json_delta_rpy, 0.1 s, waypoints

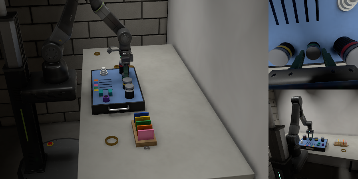R 464 -60 99, 0 0 -100, 0 100 0, 49. Base. Camera 314 -1698 903, 11 87 -49, 99 -13 -1

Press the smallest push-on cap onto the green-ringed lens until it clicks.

{"arm": {"position": {"x": -0.2, "y": 0.0, "z": 0.3}, "rotation": {"roll": 0.0, "pitch": 0.4, "yaw": -0.2}, "grip": 0.49}, "base": {"forward": 0.0, "left": 0.3, "turn_left": 0.0}}
